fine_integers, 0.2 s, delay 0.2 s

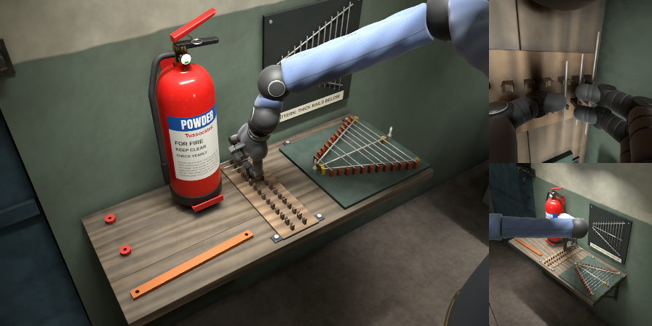R 732 -663 39, 37 -27 -89, 72 -52 46, 10, tips 0 -17 158, 15 15 160, -15 15 160. Base. Camera 289 333 925, 31 -71 -63, -92 -39 -2
73183,-66350,3897,24099,12225,2889,954,0,-1662,15844,1517,1543,16018,-1517,1541,15973,0,0,0

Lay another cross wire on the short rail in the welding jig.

73072,-66450,2553,24067,12268,2950,976,0,-1621,15837,1517,1552,16010,-1517,1476,15961,5,1,0
